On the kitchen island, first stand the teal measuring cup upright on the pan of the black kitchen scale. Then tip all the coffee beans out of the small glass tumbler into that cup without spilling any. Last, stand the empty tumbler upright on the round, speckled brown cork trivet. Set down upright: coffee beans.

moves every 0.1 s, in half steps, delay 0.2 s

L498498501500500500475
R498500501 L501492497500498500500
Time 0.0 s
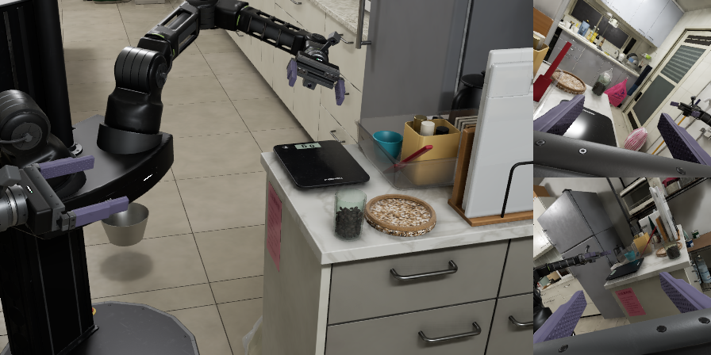C527 R436639510575507565562525426110e321628519 L531638627498507400407464500110e456616726

L505482492500492500500
L506468484502484499500
L511456472504476500500
L513460465508470505500
L514474463510466508500
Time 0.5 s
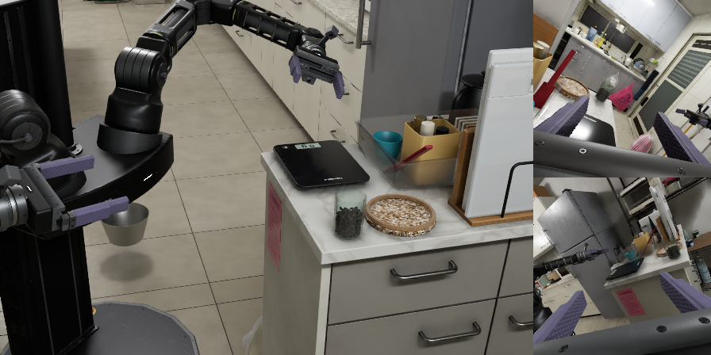C527 R436639510575507565562525426110e321628519 L533632624509509401407464489089e451610726

L515492467513466509500
L517506475515468509500
L521518484517468508500
L522528490517468508500
L524534497518468510500
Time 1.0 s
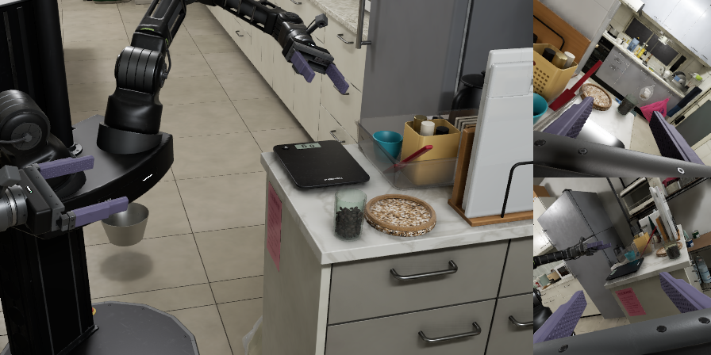C527 R436639510575507565562526426110e321628519 L538631615538524410419461456085e442595720

L527536504520470509500
L528536511521470508500
L529534515520470506500
L530532521520468506500
L533530526520468506500
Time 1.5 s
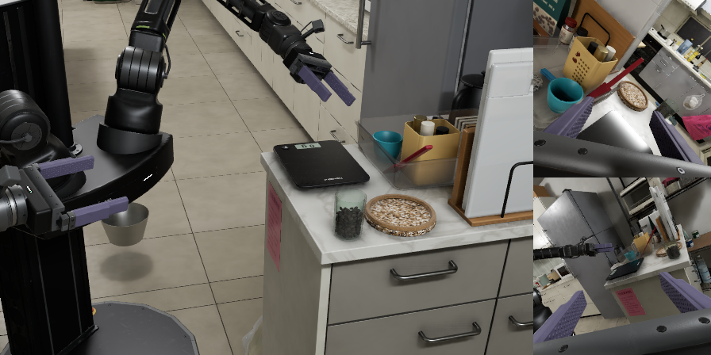C527 R436639510575507565562526426110e321628519 L545641617559542431440466428085e440582709

R500498500 L528522522518474505500
L520512516511482502500
L516508514510486501500
L514504515510488501500
L513506513508488502500
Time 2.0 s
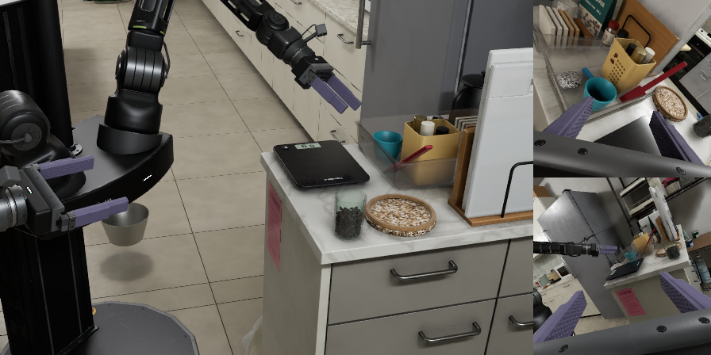C527 R436639509575507565562526426110e321628519 L552646622570553453459476412085e440571692

L514504510507488500500
L513502509507488500500e501490468
L511502510506490501500e502492473
L512502511506490501500e505494482
L510502508506490501500
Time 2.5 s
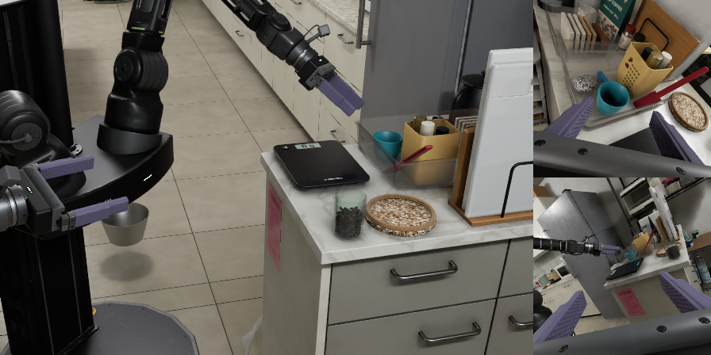C527 R436639509575507565562526426110e321628519 L556648625574557464469482407085e440568683

L510500508506490501500
L514500510508486502500
L522498512511478502500
L530496509514470503500
L530492502515466505500
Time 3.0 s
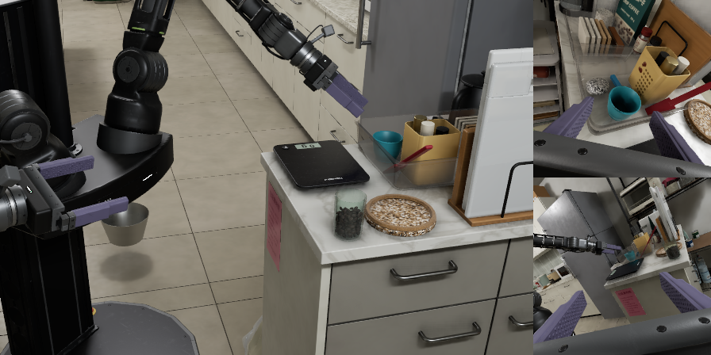C527 R436639509575507565562526426110e321628519 L560648627577561479482489402085e444568680

L524490489513466506500
L514494474508466509500
L503500465504466514500
L491508456501470516500
L482512457499476517500
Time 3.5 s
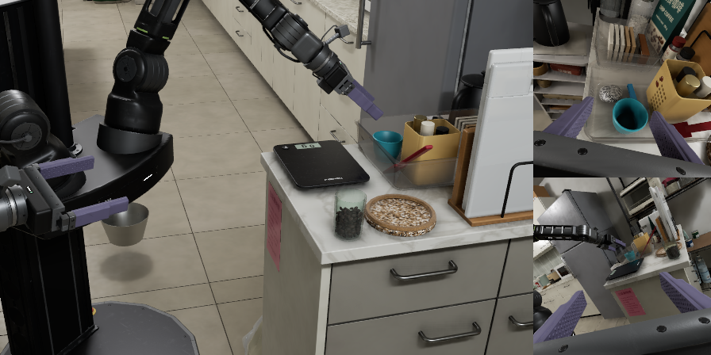C527 R436639509575507565562526426110e321628519 L565647622572568510515499401085e457570668

L484510472499484513500e529516475
L489506483498492508500
L495504496
hold
hold
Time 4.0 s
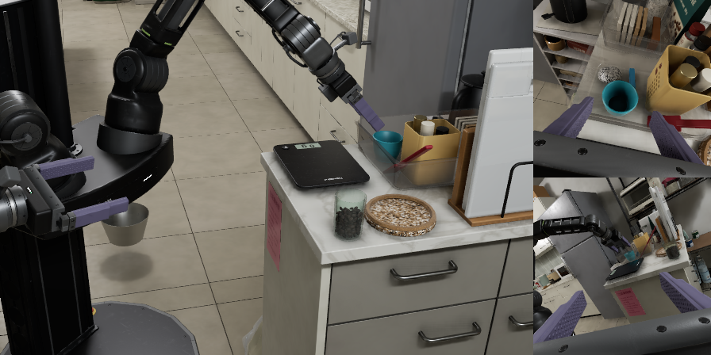C527 R437639509575507565562526426110e321628519 L562650614563576518528500404085e464574661

hold
hold
L498498504
L499496506
L499496506
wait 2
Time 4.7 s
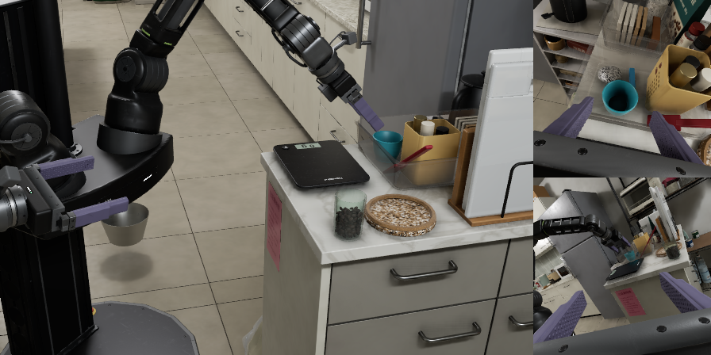C527 R437639509575507565562526426110e321628519 L562650614563575518528500404085e464574662

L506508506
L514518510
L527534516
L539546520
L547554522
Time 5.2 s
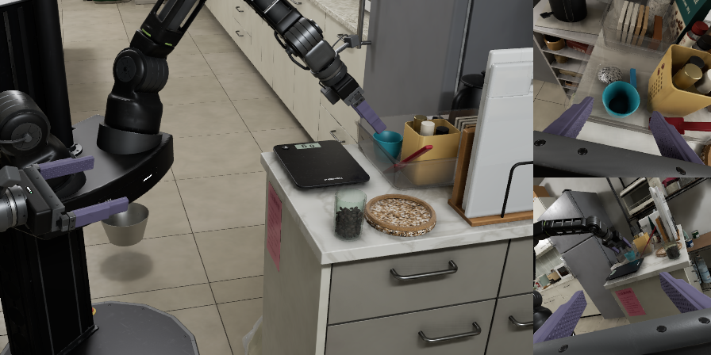C527 R436639509575507565562526426110e321628519 L565654616563576518528500404085e466575661

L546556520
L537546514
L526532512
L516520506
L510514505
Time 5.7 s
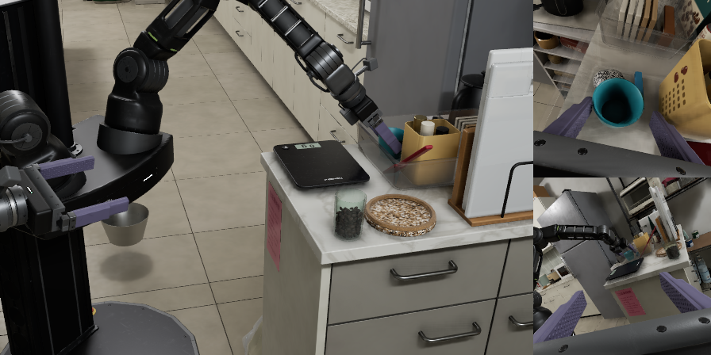C527 R437639509575507565562526426110e321628519 L577667620563576518528500404085e475581658

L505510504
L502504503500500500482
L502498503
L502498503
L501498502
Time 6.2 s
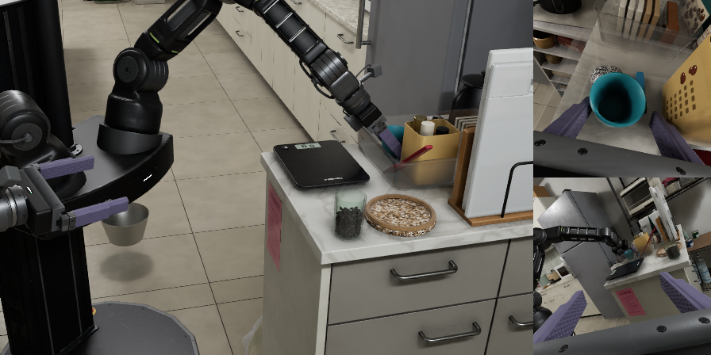C527 R436639509575507565562526426110e321628519 L579670621563576518528500404085e476583657

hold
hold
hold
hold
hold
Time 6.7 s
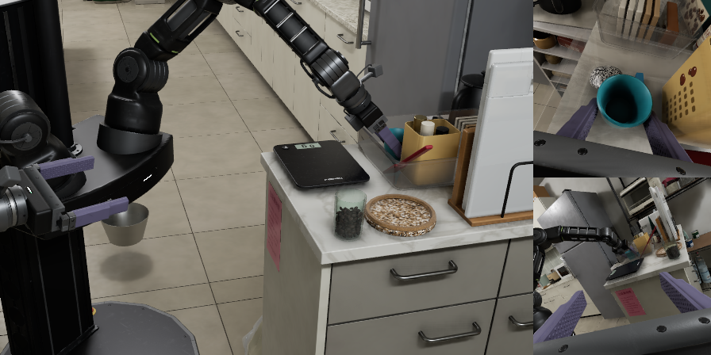C527 R436639509575507565562526426110e321628519 L579670621563576518528500404067e476583657

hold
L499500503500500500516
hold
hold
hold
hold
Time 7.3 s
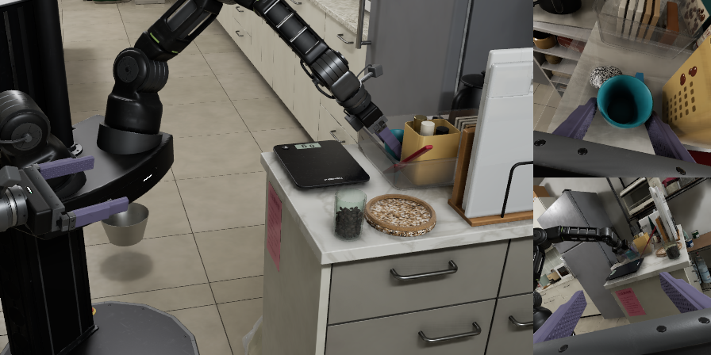C527 R437639509575507565562526426110e321628519 L579670621563576518528500404081e476583657

hold
L502498503
L508498505500502500500
L514498508
L519500511499504498500
L519500511
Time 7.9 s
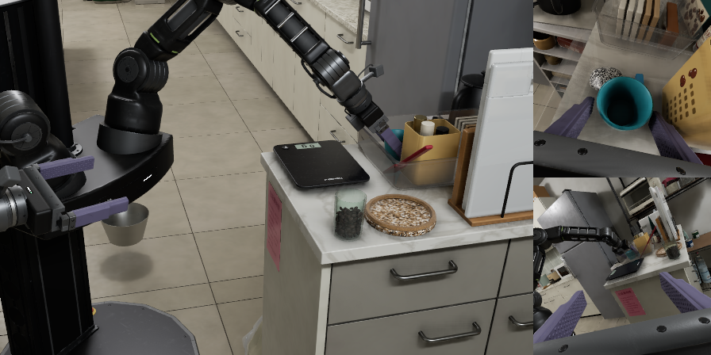C527 R436639509575507565562526426110e321628519 L580670621563576518527501404083e477584657

L514498510500502500500
L508498505
L504498502500502500500
L501498502500502500484
L502498503
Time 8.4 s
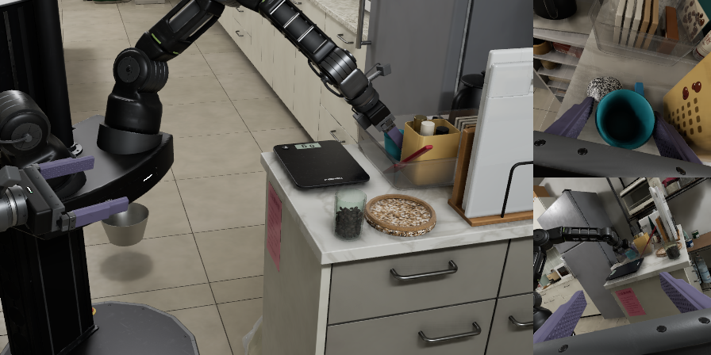C527 R437639509575507565562526426110e321628519 L584670623564575517525500403083e478585658

hold
hold
hold
L499500503500500500493
hold
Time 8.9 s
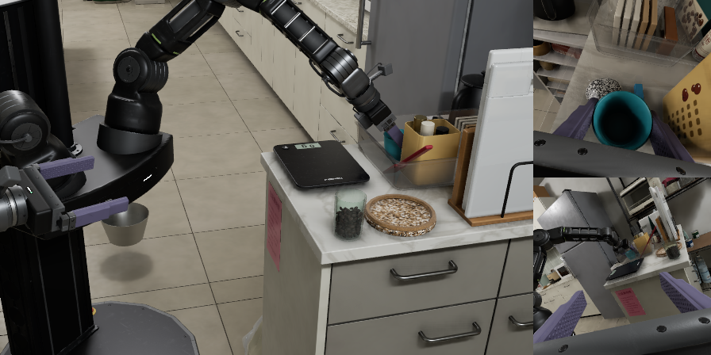C527 R437639509575507565562526426110e321628519 L585670623564575516524501403071e478585658

hold
L499486503
L499470503
L498446501
L496424500
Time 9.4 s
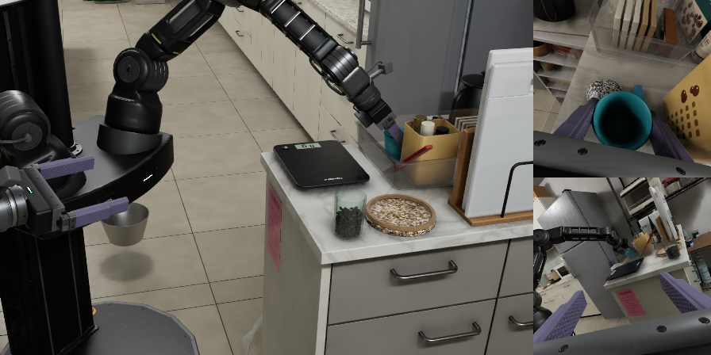C527 R437639509575507565562526426110e321628519 L585667623564575516524501403071e478584659

L491408496498504501500
L476408489498508501500
L449438476500520500500
L424472458500530500500
L412492452500534500500
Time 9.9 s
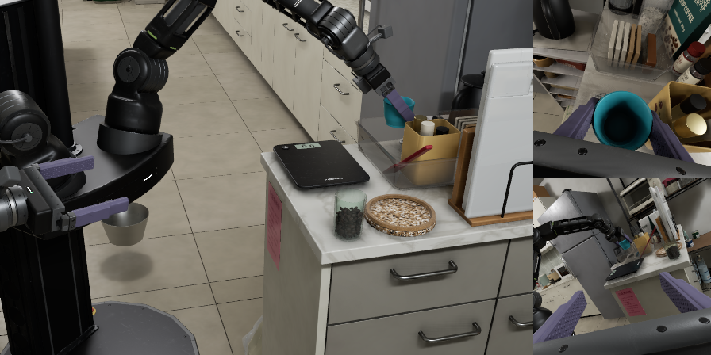C527 R437639509575507565562526426110e321628519 L579646620565576510516500401071e469577664

L409502451500536500500
L409508451500536500500
L408510452499536503500
L409520454499536503500
L415534457498534501500
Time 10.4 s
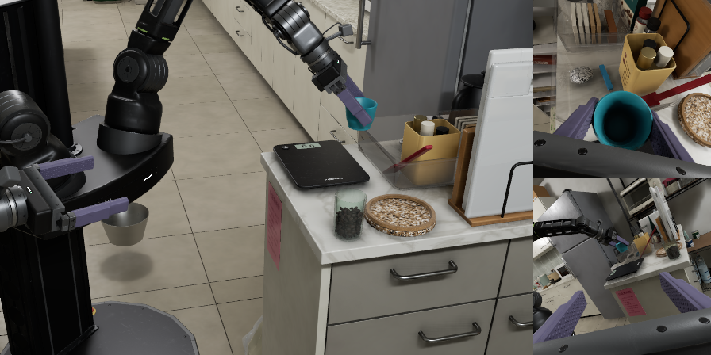C527 R436639509575507565562526426110e321628519 L554646606565575489482501402071e454569672

L436552467498526501500
L458564479501516502500
L479554490501508502500
L493534497498504501500
L497516502
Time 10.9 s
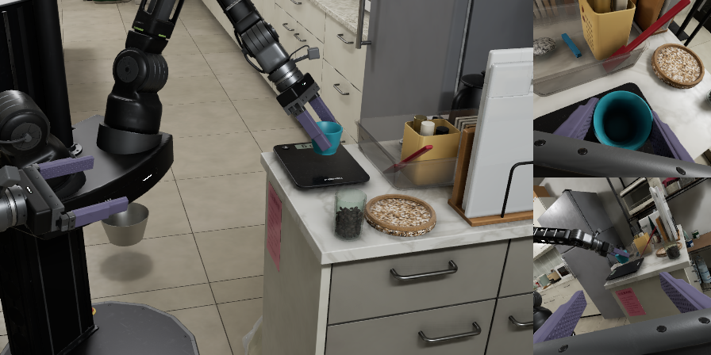C527 R436639509575507565562526426110e321628519 L539659597561576476462501407071e451568673

hold
hold
hold
L501508502
L501518502
L499520503
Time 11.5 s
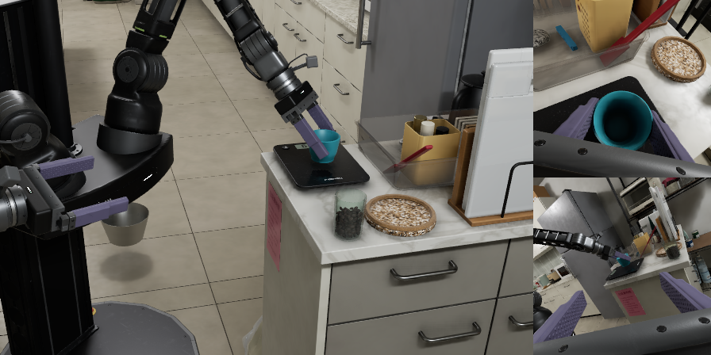C527 R436639509575507565562526426110e321628519 L539661597560576475462500408071e452569673

L498518501500500500521
L498512501
L499504503
hold
hold
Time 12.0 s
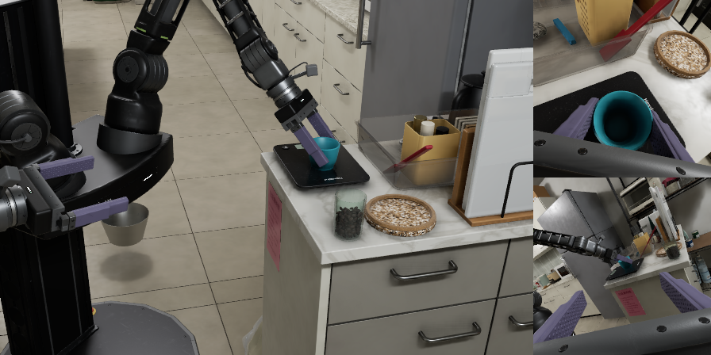C527 R436639509575507565562526426110e321628519 L539666597560576475462500408071e454569671

hold
hold
hold
hold
hold
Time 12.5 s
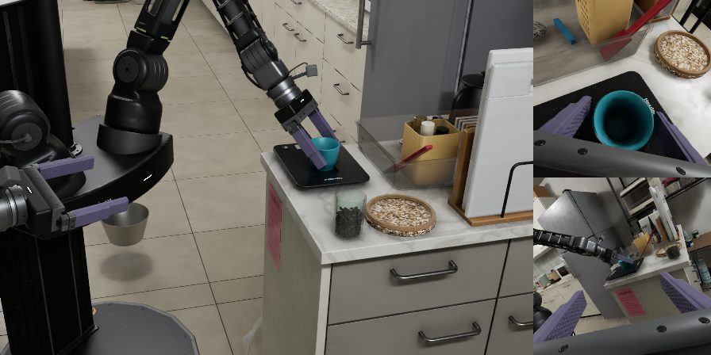C527 R436639509575507565562526426110e321628519 L539666597560576475462500408092e454570671

R503496505498502504472 L498486504
R511494510495504508500 L493472507
R519488514491506515500 L486448511
R526484519488508522500 L485432521499500498500
R535482525484512527500 L497438552498496494500
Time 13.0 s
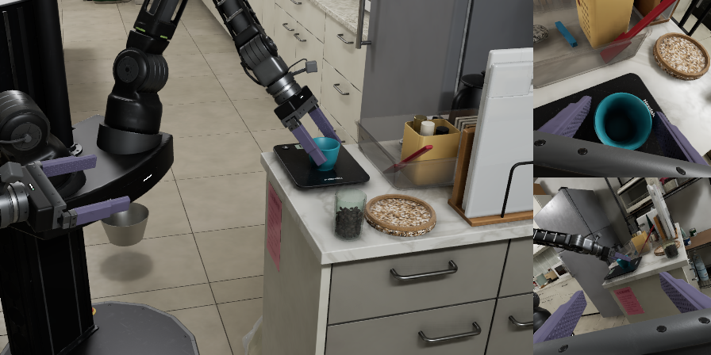C527 R438638510576512564559527424102e321623521 L538662598560576475462500408092e450568674

R541482526482514528500 L512454582496492490500
R545482526482514528500 L523470599494492487500
R549484525482514528500e533418529 L527482602496492486500
R554488525482516528500e540422529 L528486603496490486500
R558490524481516526500 L527486602496490486500
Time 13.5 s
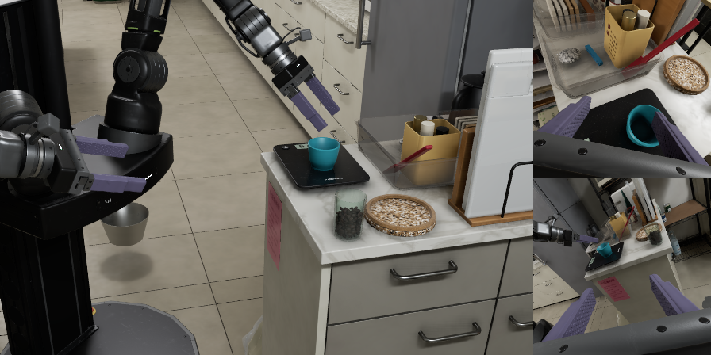C527 R449633516576541550543527414082e327599528 L540649617568569476466500406092e433566683

R565492527481518526500 L524486594497492488500
R570496529482518523500 L521488581498494489500
R582504528481518522500 L515492561497494492500
R591510527481520519500 L509494537497496495500
R594518525484520512500 L505496518
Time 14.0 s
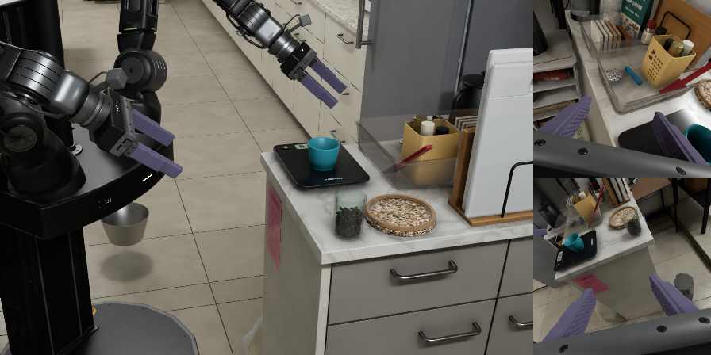C527 R467632524569567529522519404082e346577538 L546645642577560479474500404092e424566685

R595524522484518505500
R596528520486516500500
R596534517490514495500
R594538514491512489500
R592542510492510484500
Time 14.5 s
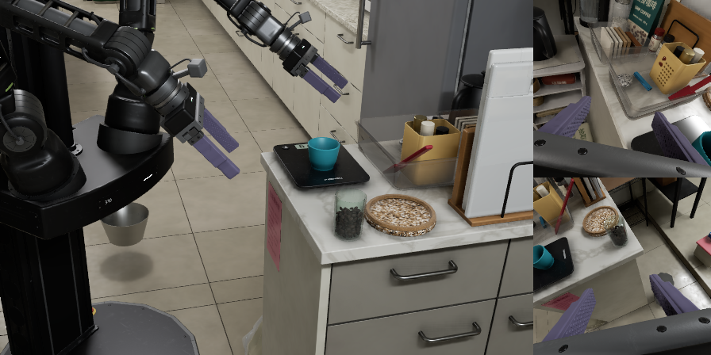C527 R494639531565575508504506400082e373567548 L547645645578559479475500403092e423566685

R591546509494508480500
R586548505494508480500
R572542501496506479500
R558536501497504481500
R544526498496504483500
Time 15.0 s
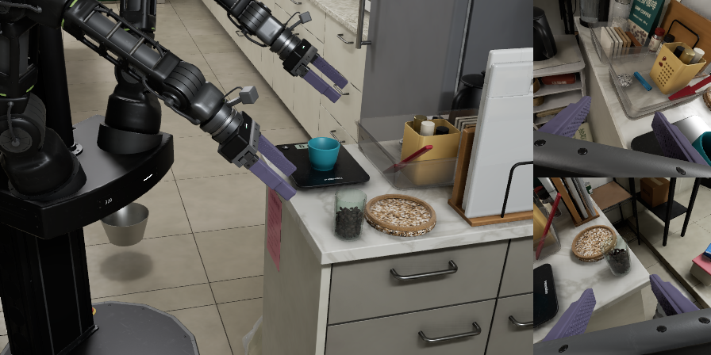C527 R520653534575566498497501400082e397569549 L547645645578559479475500403092e423566685

R532514498499502487500
R519504497499502491500
R508498497
hold
hold
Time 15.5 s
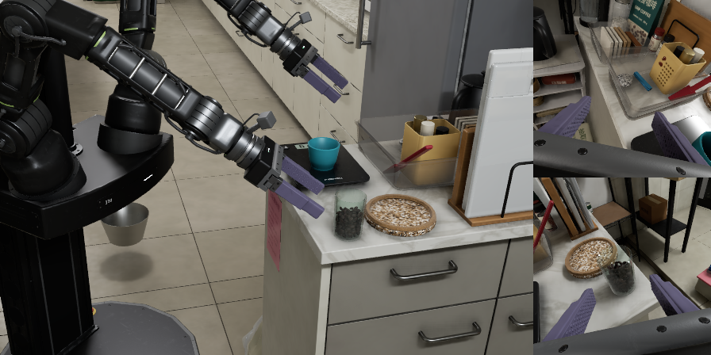C527 R530659534582557495494500400082e402575540 L547645645578559479475500403092e423566685

hold
hold
hold
R496496500 L496498498
hold
L497496499
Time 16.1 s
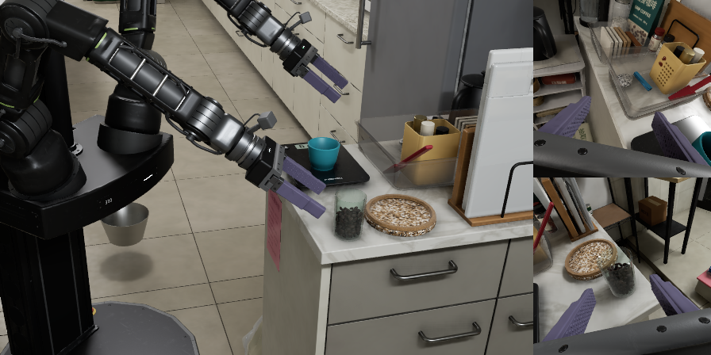C527 R530659534582557495494500400082e402575540 L547645645578559479475500403092e423566685

hold
hold
R507502500
R517508501
R533518500
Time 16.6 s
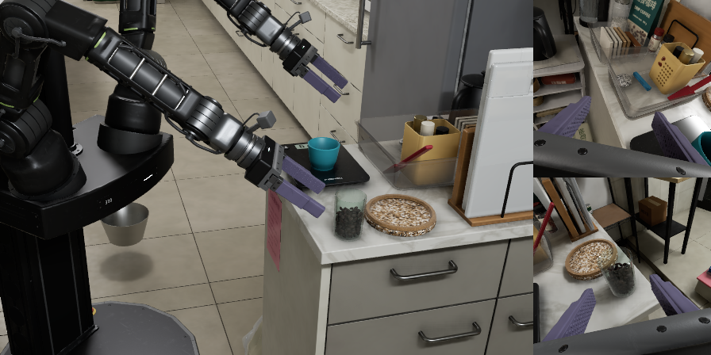C527 R531659534582557495494500400082e403575540 L547645645578559479475500403092e423566685

R548526500
R552530500
R549532499
R539526499
R529518498
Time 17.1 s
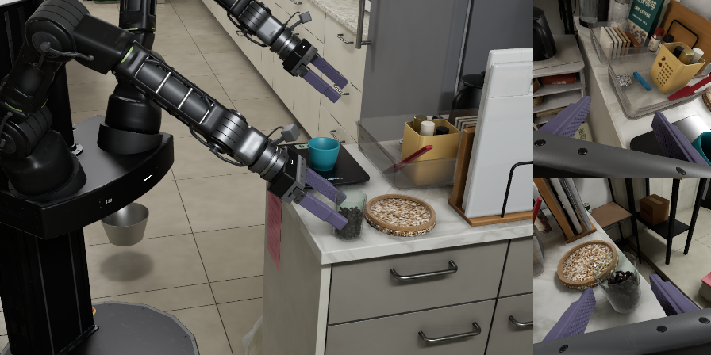C527 R543667534582557495494500400082e416583539 L547645645578559479475500403092e423566685

R521512499
R512508500
R504504500
R502500499501500497470
R502498499
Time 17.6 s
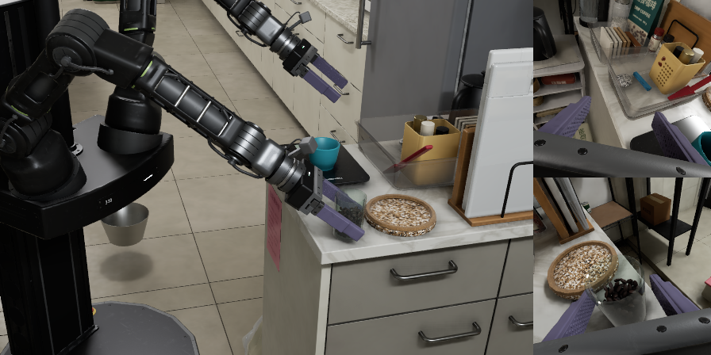C527 R549671534582557495494500400082e421587539 L547645645578559479475500403092e423566685

hold
R500498500
hold
hold
hold
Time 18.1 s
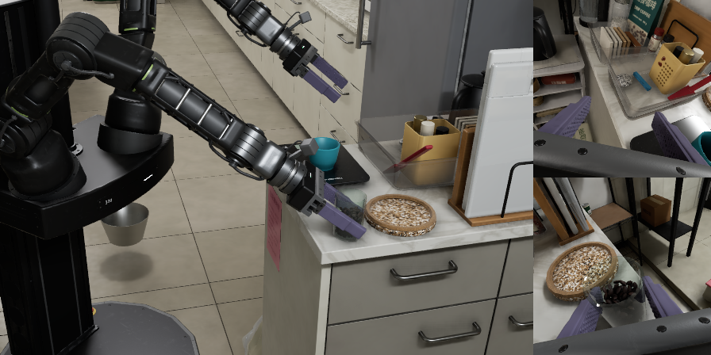C527 R550671534583556495494500400058e421588538 L547645645578559479475500403092e423566685

hold
R498498501500500500492
hold
hold
R498486501498496501500
R497470502494492502500
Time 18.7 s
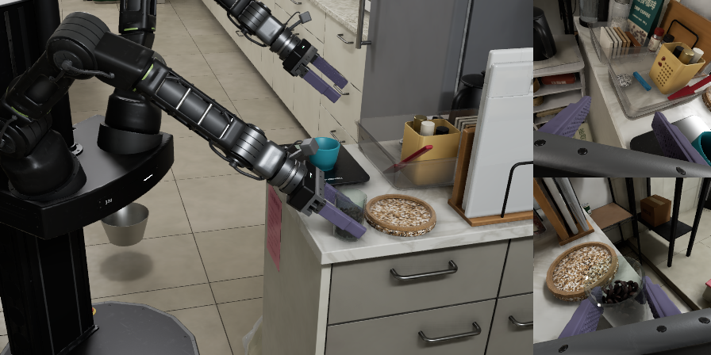C527 R550671534583556495494500400057e421588538 L547645645578559479475500403092e423566685

R497448507488486500500
R499436517483480499500
R499446529479474501500
R498468542478472502500
R498486549477472501500
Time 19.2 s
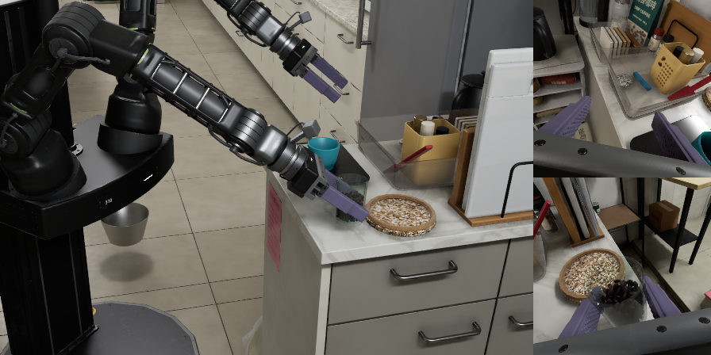C527 R550660536583556500507490401057e418582543 L547645645578559479475500403092e423566685

R498496553478470500500
R499500555478470500500
R498500553477470501500
R497500554477470501500
R498500556477472501500
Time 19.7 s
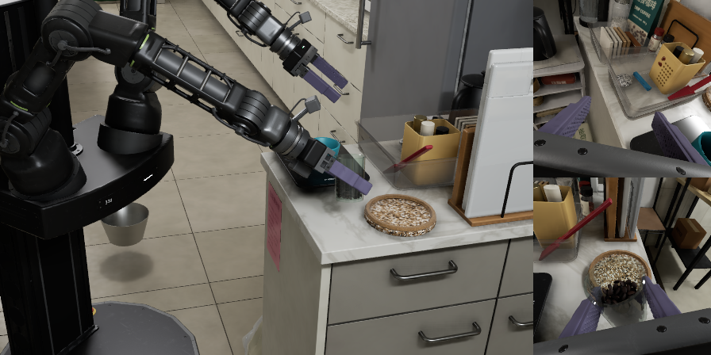C527 R550658550581558510534469411057e419582545 L547645645578559479475500403092e423566685

R498500553478472500500
R498500553479472501500
R497500552477470501500
R496500553477470501500
R497500554477472501500
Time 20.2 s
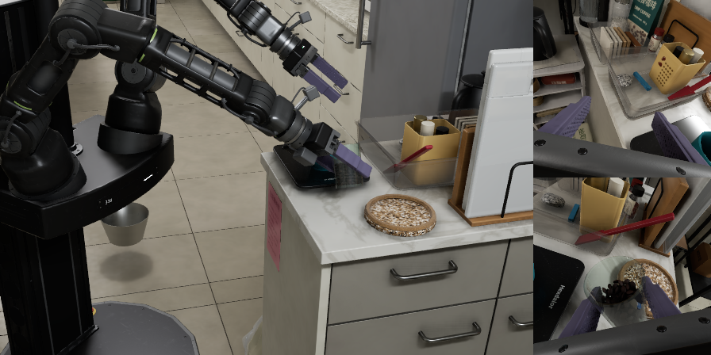C527 R550658566576562519557452433057e421582549 L547645645578559479475500403092e423566685

R497498552477472501500
R496500550479474501500
R496500543482476502500
R497498528488482500500
R496498517493490500500
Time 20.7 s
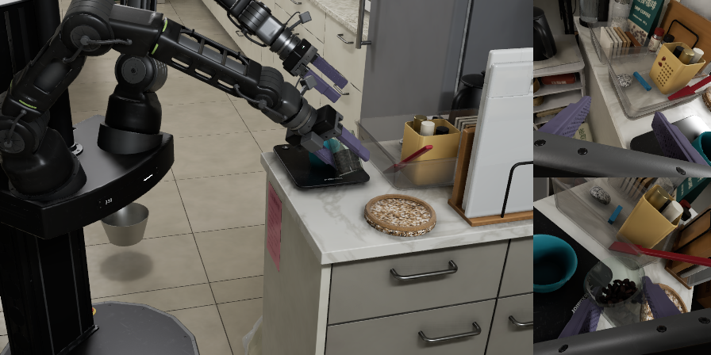C527 R550659580569568524571441462057e424582555 L547645645578559479475500403092e423566685

hold
R497498502499498498500
hold
R497496499
hold
